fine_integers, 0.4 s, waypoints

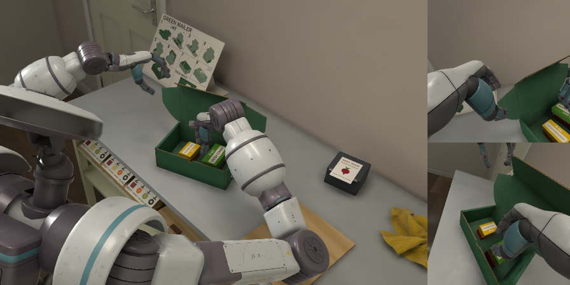R 720 -38 136, -3 13 -99, 79 61 5, 31, tips 21 32 153, 30 84 154, 5 84 154. L 817 195 267, 30 -43 -85, -89 20 -41, 62, tips 21 -17 153, 29 -100 155, 6 -99 154. Base. Camera -271 -556 1059, 70 34 -63, 45 -89 2
72012,-3773,13596,-13381,-27419,-1549,3135,2140,3212,15266,2978,8386,15445,540,8387,15413,81716,19523,26740,17862,-24163,8531,6188,2119,-1707,15325,2941,-9954,15471,579,-9915,15427,0,0,0

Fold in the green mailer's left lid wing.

67855,2174,13248,-19612,-22844,-1930,3157,2145,3224,15267,2975,8476,15446,538,8385,15413,83754,20229,24931,17090,-23878,8185,6240,2130,-1761,15325,2938,-9974,15480,582,-9870,15448,12,7,5
